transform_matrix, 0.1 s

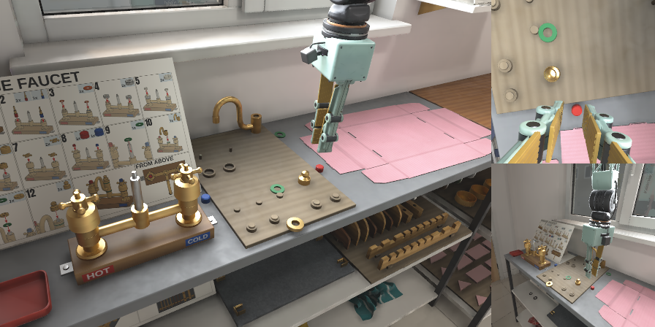R 661 83 880, 0 1 -100, 96 -29 0, 29. Camera 109 617 1303, 71 -42 -56, -48 -87 5
matrix: 0.286 0.958 0.002 0.661 0.958 -0.286 0.015 0.083 0.015 -0.002 -1.000 0.880; gripper: 0.029

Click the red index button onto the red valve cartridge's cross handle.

matrix: 0.265 0.964 0.005 0.663 0.964 -0.265 0.000 0.061 0.002 0.004 -1.000 0.862
